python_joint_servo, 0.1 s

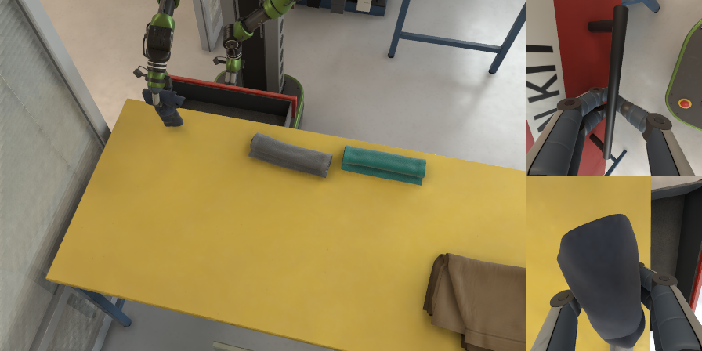R joints -13 -4 102 -13 -55 -161, 520 -149 936, 8 -1 -100, -100 5 -8, 2, tips 0 -9 144, 12 10 146, -12 11 146. L joints -74 -5 55 0 -50 75, 238 -9 677, 64 1 -76, -77 0 -64, 0, tips 0 2 144, 12 -3 145, -12 -2 146. Torso joints 778. Base. Camera 1441 471 2328, -45 -14 -88, -23 97 -3
right.servo_j([-0.219, -0.068, 1.778, -0.235, -0.958, -2.816])
right.gripper.move(0.002)
right.move_thumb(0.000, -0.009, 0.144)
right.move_index(0.012, 0.010, 0.146)
right.move_middle(-0.012, 0.011, 0.146)
left.servo_j([-1.296, -0.090, 0.956, -0.008, -0.871, 1.306])
left.gripper.move(0.000)
left.move_thumb(0.000, 0.002, 0.144)
left.move_index(0.012, -0.003, 0.145)
left.move_middle(-0.012, -0.002, 0.146)
torso.move(0.778)
base.move(0.000, 0.000, 0.000)

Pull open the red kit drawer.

right.servo_j([-0.219, -0.070, 1.781, -0.236, -0.958, -2.815])
right.gripper.move(0.000)
right.move_thumb(0.000, -0.007, 0.144)
right.move_index(0.012, 0.009, 0.145)
right.move_middle(-0.012, 0.009, 0.146)
left.servo_j([-1.337, -0.109, 0.989, 0.008, -0.882, 1.337])
left.move_thumb(0.000, -0.019, 0.130)
left.move_index(0.012, 0.012, 0.137)
left.move_middle(-0.012, 0.016, 0.136)
